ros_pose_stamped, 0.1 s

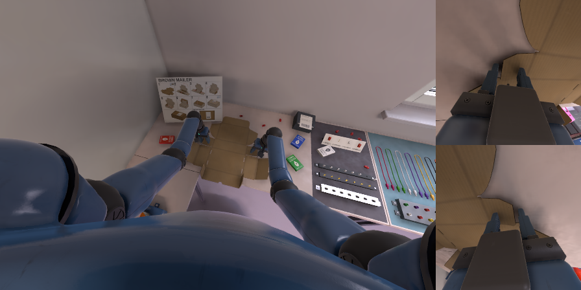R 575 -151 21, 2 21 -98, -9 -97 -21, 42. L 606 185 21, -2 -20 -98, -9 -97 21, 43. Base. Camera 97 11 872, 50 8 -86, 17 -99 0
right_pose: {position: {x: 0.5754, y: -0.1514, z: 0.0209}, orientation: {x: -0.993, y: 0.046, z: -0.005, w: 0.104}}
right_gripper: {position: 0.0419}
left_pose: {position: {x: 0.6065, y: 0.1849, z: 0.0214}, orientation: {x: 0.994, y: -0.044, z: -0.004, w: 0.103}}
left_gripper: {position: 0.0425}
base: {forward: 0.0000, left: 0.0000, turn_left: 0.000}

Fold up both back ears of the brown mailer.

right_pose: {position: {x: 0.5775, y: -0.1389, z: 0.0195}, orientation: {x: -0.993, y: 0.046, z: -0.006, w: 0.104}}
left_pose: {position: {x: 0.6057, y: 0.1726, z: 0.0200}, orientation: {x: 0.994, y: -0.044, z: -0.004, w: 0.103}}
base: {forward: -0.0001, left: -0.0001, turn_left: 0.000}
